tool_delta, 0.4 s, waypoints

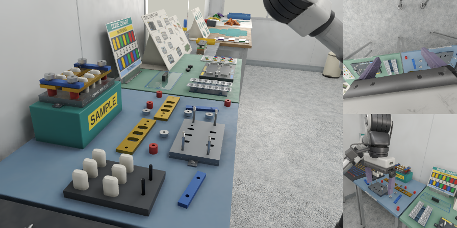R 435 97 955, 0 100 0, -16 0 -99, 110. Base. Camera 429, 2 44 90, 100 -4 0

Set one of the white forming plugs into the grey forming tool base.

R498501501500500500500 B577551500
